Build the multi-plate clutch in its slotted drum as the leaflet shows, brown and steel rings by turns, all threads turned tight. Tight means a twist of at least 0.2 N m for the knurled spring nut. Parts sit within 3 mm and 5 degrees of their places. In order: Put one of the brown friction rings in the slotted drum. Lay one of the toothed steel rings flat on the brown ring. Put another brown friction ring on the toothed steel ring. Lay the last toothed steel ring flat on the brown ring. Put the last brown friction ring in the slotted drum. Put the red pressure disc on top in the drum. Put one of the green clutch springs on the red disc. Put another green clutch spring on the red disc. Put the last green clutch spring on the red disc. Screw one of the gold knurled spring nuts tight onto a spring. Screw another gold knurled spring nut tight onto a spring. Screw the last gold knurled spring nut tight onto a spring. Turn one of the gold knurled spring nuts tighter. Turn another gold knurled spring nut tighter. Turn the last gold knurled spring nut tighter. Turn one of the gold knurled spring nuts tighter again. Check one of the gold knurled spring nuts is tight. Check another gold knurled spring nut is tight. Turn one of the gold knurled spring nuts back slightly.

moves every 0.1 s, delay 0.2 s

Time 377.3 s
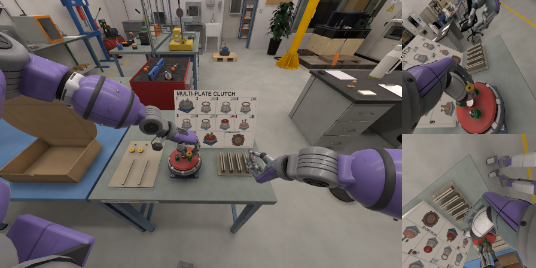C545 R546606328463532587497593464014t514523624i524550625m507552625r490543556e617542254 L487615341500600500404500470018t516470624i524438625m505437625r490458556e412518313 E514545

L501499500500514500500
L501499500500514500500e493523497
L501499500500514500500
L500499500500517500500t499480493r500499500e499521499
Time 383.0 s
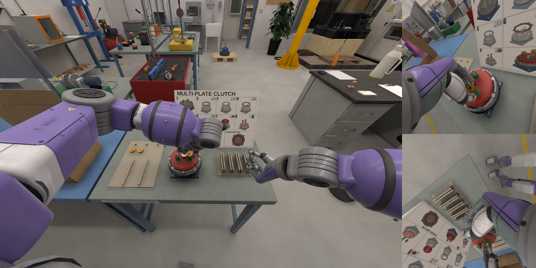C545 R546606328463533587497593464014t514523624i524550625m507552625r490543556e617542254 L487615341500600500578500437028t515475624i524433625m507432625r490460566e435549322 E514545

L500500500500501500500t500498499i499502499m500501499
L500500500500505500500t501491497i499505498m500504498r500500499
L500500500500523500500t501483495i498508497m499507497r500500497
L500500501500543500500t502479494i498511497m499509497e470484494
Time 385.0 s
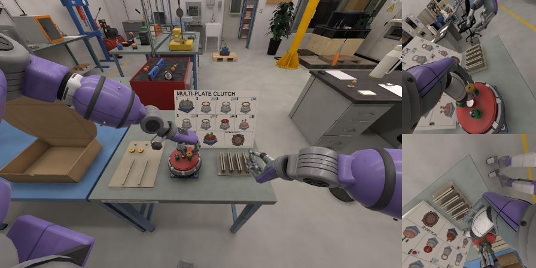C545 R546606328463532587497593464014t514523624i524550625m507552625r490543556e617542254 L487615341500600500404500473018t515470624i524437626m506437625r490457556e411520313 E514545

L501499500500514500500e493522497
L500499500500514500500
L500499500500516500500e498519500
L500500500500530500500
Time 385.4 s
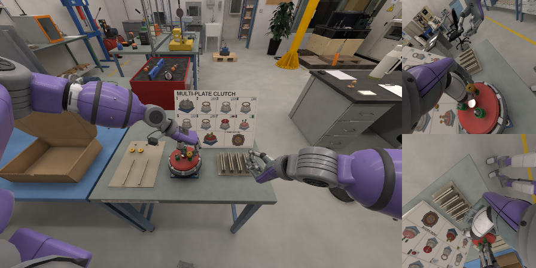C545 R546606328463533587497593464014t514523624i524550625m507552625r490543556e617542254 L487615341500600499400500492018t515470624i524437626m506437625r490457556e408529311 E514545

L500500500500546500500
L500499500500555499500
L501500500500558499500e544511521
L501500500500559500500
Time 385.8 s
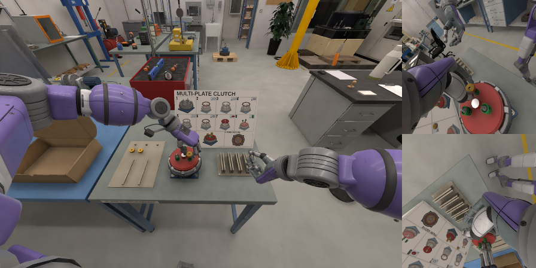C545 R546606328463533587497593464014t514523624i524550625m507552625r490543556e617542254 L487615341499600500406499533018t515470624i524437626m506437625r490457556e411538313 E514545

L501499499500560501500e553502519
L501500499500559501500
L501499499501558501500e547494511
L500499499501558501500t500480493m500507497e542490508
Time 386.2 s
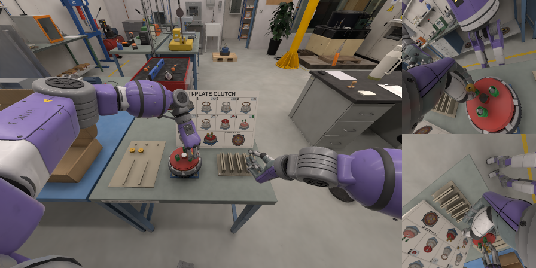C545 R546606328463533587497593464014t514523624i524550625m507552625r490543556e617542254 L487615341501600499461501592018t515470624i524437626m506437625r490457556e430542321 E514545

L500499499501557501500
L500499499500538501500
L500499499500516501500
hold
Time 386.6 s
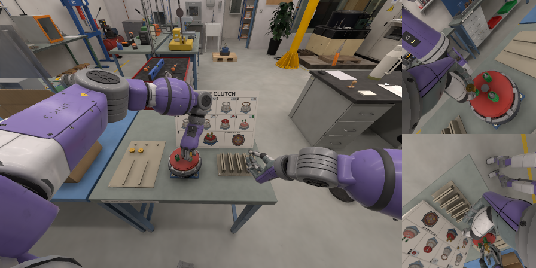C545 R546606328463533587497593464014t514523624i524550625m507552625r490543556e617542254 L487615341501600499541500591018t515471624i524437626m506437625r490457556e446540325 E514545

hold
L500500499t500484495i499508497m500505498
L500500499501496501500t500494498i500503499m500502499
L500500499501476501500t500501500i500499500m500499500e490499499
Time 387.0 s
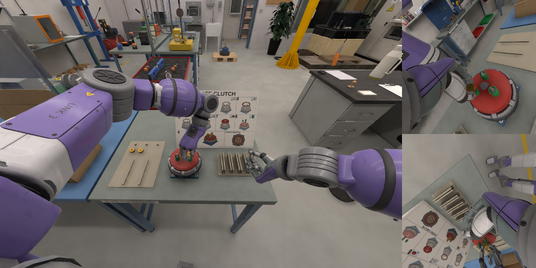C545 R546606328463533587497593464014t514523624i524550625m507552625r490543556e617542254 L487615341500600499553501585018t515471624i524437626m506437625r490457556e448540325 E514545

L499501499501455500500t500501500
L499501500501443500500t500501500i499498500m500497500e465502495
L498501501501441501500t501501500i499498500m500497500
L498500501500441501500t501502500i500497500m500497500e453498489
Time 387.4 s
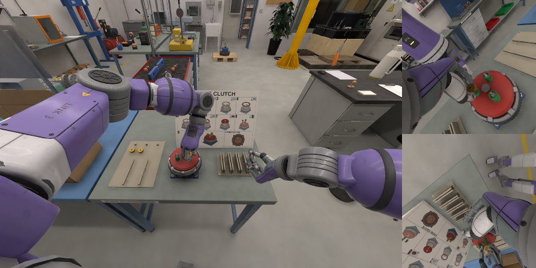C545 R546606328463533587497593464014t514523624i524550625m507552625r490543556e617542254 L487615341500600499525501597022t514473624i524436626m506437625r490457556e444540325 E514545

L499501500500441500500
L499500500500440500500e448494481
L499499500501442500500t501500500i500498500r500501503
L499499500501443500500t500499500i500499500m500499501r500501505e458487478
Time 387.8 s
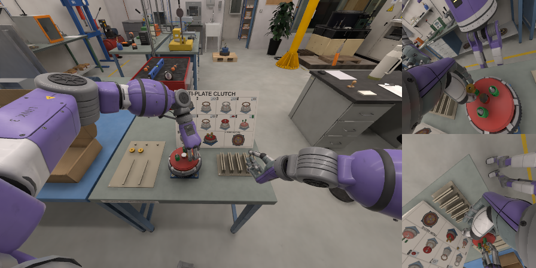C545 R546606328463533587497593463014t514523624i524550625m507552625r490543556e617542254 L487616341499600500445500583027t515475624i524433626m506433625r490457556e426540320 E514545

L499501500501447500500r500501505
L500500500501456499500r500501506e479481487
L501500499500469498500r500501505
L501499500500476499500r500501504
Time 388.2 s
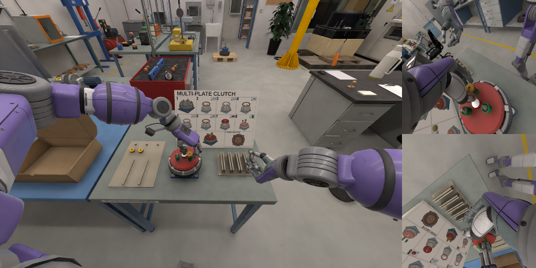C545 R546606328463533587497593464014t514523624i524550625m507552625r490543556e617542254 L487616341498600500402498518028t515475624i524432626m506432625r490458560e409535313 E514545

L500500500501478500500
L500499499501479500500e503482500
L500500498500478500500
L500500498499476499500
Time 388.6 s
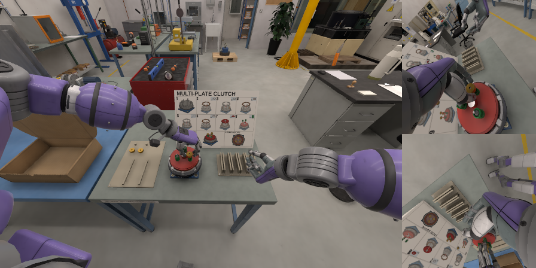C545 R546606328463533587497593464014t514523624i524550625m507552625r490543556e617542254 L487616341499600500402499478028t515475624i524432626m506432625r490460566e407528311 E514545

L500501500500475500500
L500500501500475500500
L500499501501475500500e496517497
L500500501500466500500
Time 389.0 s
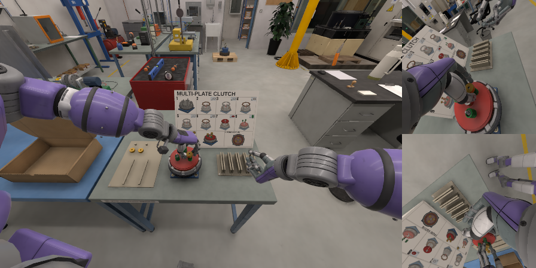C545 R546606328463533587497593464014t514523624i524550625m507552625r490543556e617542254 L487616341500600499414499449028t515475624i524432626m506432625r490460566e405530309 E514545

L500500501500453500500
L501500501501444500500e525520517
L501499500501441500500
L501500500501441501500e546517524
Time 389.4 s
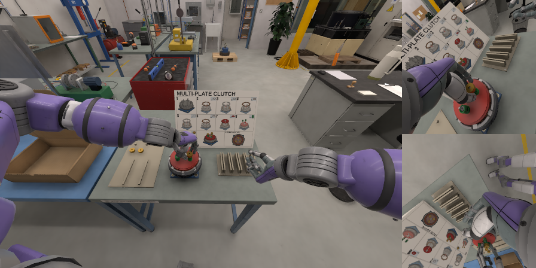C545 R546606328463533587497593464014t514523624i524550625m507552625r490543556e617542254 L487616341500600499449499414028t515475624i524432626m506432625r490460566e405538310 E514545

L500501500500441501500
L501500500500441501500e550519518
L501501498499441501500e548513515
L501500498499458502500e536503510
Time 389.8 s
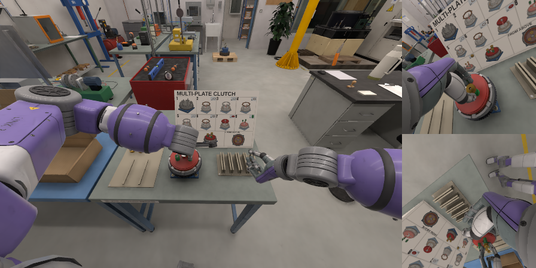C545 R546606328463532587497593464014t514523624i524550625m507552625r490543556e617542254 L487615342501600500529500404028t515475624i524432626m506432625r490460566e421546318 E514545

L501499499499481502500
L500500500500495501500
hold
hold
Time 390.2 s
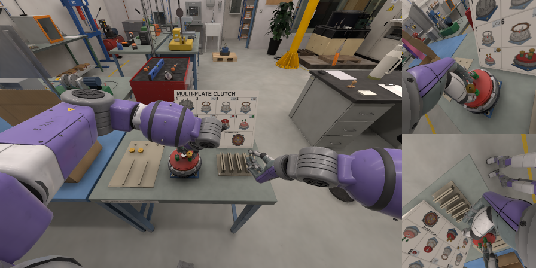C545 R546606328463532587497593464014t514523624i524550625m507552625r490543556e617542254 L487615341500600500577500436028t515475624i524432626m506432625r490460566e435549322 E514545

Lt500498500i500502500m501501500
L500500500499501500500t500494500i500506500m501505500
Lm500505500
L499500500500501500500t500498500i500506500m500506500
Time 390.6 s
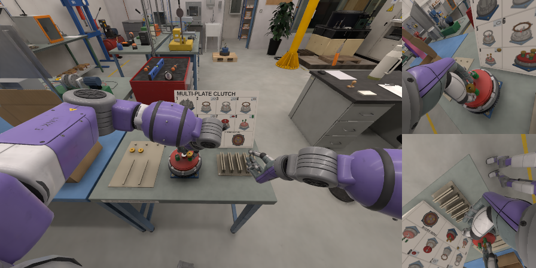C545 R546606328463533587497593464014t514523624i524550625m507552625r490543556e617542254 L487615341500600500578500437026t515474624i524433626m506433626r490460566e435549322 E514545

Lt501495499i499503499m500502499
L500501500500505500500t501487496i499506498m500505497r500500498
L500501500500523500500t502479493i498508497m499508496r500500497
L500500500500543500500t502479493i499510497m499509496r500500497e471484495
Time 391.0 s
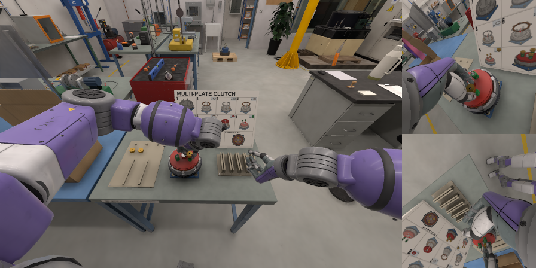C545 R546606328463533587497593464014t514523624i524550625m507552625r490543556e617542254 L487615341500600500576500436021t515472625i524437626m507436626r490460566e435549322 E514545

L499499500500554500500i499510497r500500497
L499500500500558499500r500500497e454480484
L500500501500560499500t500480494r500500497
L500499500500559499500i498510497r500500497e456482477
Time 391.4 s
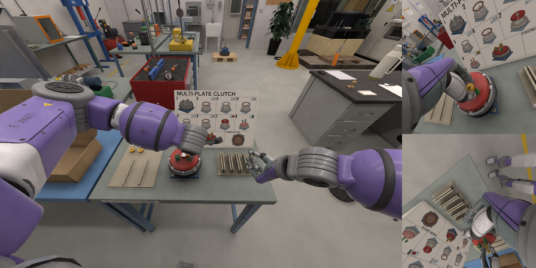C545 R546606328463533587497593464014t514523624i524550625m507552625r490543556e617542254 L487616341499600499526500404018t516470624i524437626m506437625r490460562e425544320 E514545

L500499500500559500500
L500500500499557500500r500499498e475478484
L500500500500546499500
L500499500500534498500
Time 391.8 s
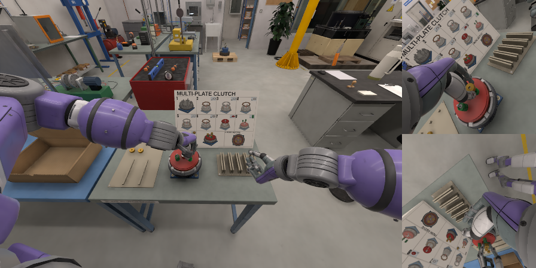C545 R546606328463533587497593464014t514523624i524550625m507552625r490543556e617542254 L487616341499600499447499415018t516470624i524437626m506437625r490460558e408536311 E514545

L500500499499528499500t500481493r500499499e509474505
L501500499499526499500
L500500500500523500500e526465511
L500499501501518500500m500510497r499499499e517481507
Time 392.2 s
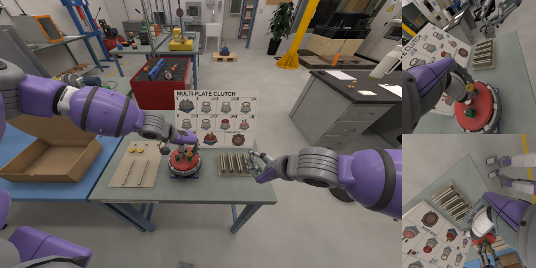C545 R546606328463533587497593464014t514523624i524550625m507552625r490543556e617542254 L487616340500600499413499451018t515469624i524437626m506436625r490458557e406527310 E514545

L500499501501514500500
L501500501500514500500
L501499500499514500500
L500499500499514500500
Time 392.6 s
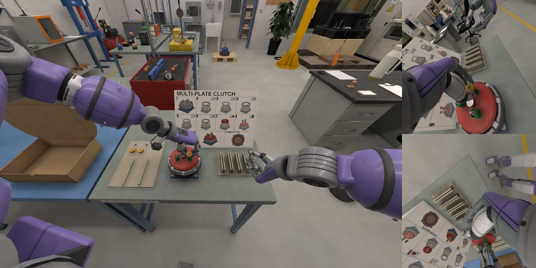C545 R546606328463533587497593464014t514523624i524550625m507552625r490543556e617542254 L487616341500600500403500474018t515470624i524438625m506437625r489457556e412520313 E514545

L500500500500514500500e492522497
L500500500500514500500
L500499500500515500500e498519499
L500500500500528500500
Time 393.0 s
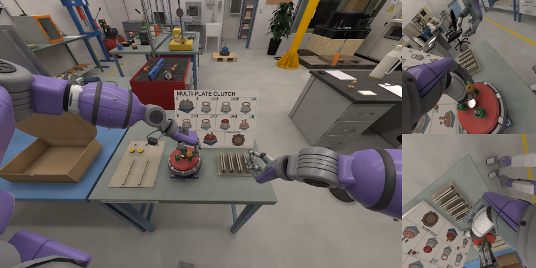C545 R546606328463533587497593464014t514523624i524550625m507552625r490543556e617542254 L487616341500600500400500494018t515470624i524438625m506437625r489457556e408529311 E514545

L500500500500545500500
L500500500500556500500
L501500500500559500500e543512522
L501499500500559500500
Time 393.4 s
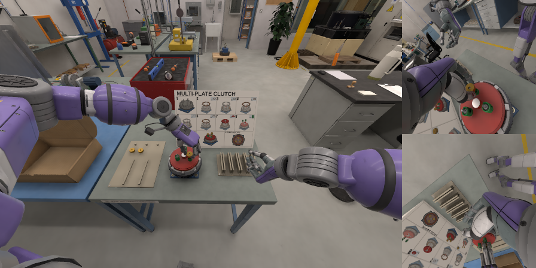C545 R546606328463533587497593464014t514523624i524550625m507552625r490543556e617542254 L487616341500600500409500541018t515470624i524437626m506437625r489457556e411538313 E514545

L501499499500560500500e552503519
L501500499500558501500t499480494i498510496m501508496
L501499499500558501500e549494512
L500499499501560501500
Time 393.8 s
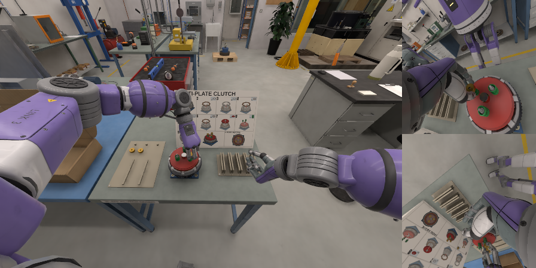C545 R546606328463533587497593464014t514523624i524550625m507552625r490543556e617542254 L487616341501600500468501595018t515470624i524438625m506438625r489457556e429542321 E514545

L500499500501558501500e536489505
L500499500501541501500
L500499500501519501500
hold
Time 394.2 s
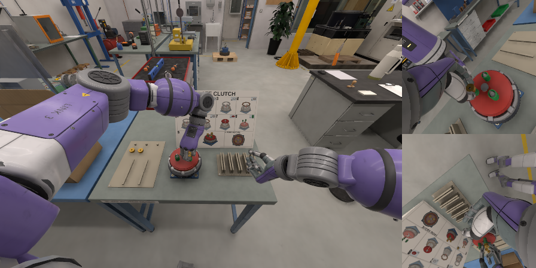C545 R546606328463532587497593464014t514523624i524550625m507552625r490543556e617542254 L487616341501600499546500589018t515471624i524438625m507437625r489457556e446540325 E514545

hold
L500499499t500482495i498508498m499506498
L500500499501495501500t500493498i499503499m500503499
L500500499500476501500t500501500i500499500m500499500
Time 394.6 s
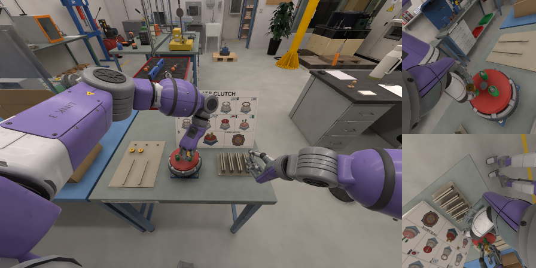C545 R546606328463533587497593464014t514523624i524550625m507552625r490543556e617542254 L487616341501600499554500584018t515471624i524438625m507437625r489457556e448539325 E514545

L500500499500455501500e478504498
L500500500501443501500t500501500i500499500m500498500
L499500501501441501500t500501500i500498500m500497500e457500492
L498500501501440500500t501502500i500496500m500496500
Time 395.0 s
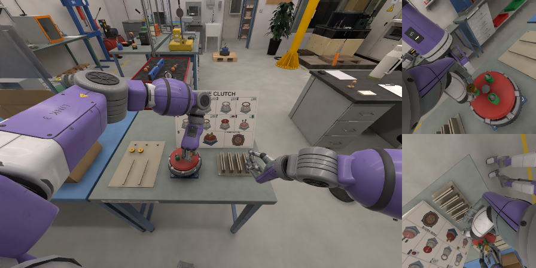C545 R546606328463533587497593464014t514523624i524550625m507552625r490543556e617542254 L488616341500600499515501599023t514474625i524437625m507436625r489457556e444541325 E514545

L498500501500440500500i500497500e448496484
L499500500500441500500r500501502
L499500500500441500500r500501505e452490479
L500500500501443500500t500499500r501503506
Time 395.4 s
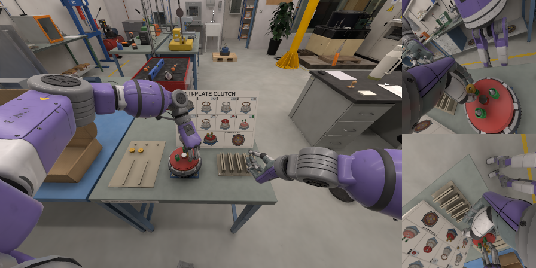C545 R546606328463533587497593464014t514523624i524550625m507552625r490543556e617542254 L487616341499600499437500577028t515475625i524433625m507432625r489457556e426541321 E514545

L499500500501445500500i499499500r501502506
L500500500501456499500r500501505e479481486
L500499500501468499500
L500499500501475499500r500500502
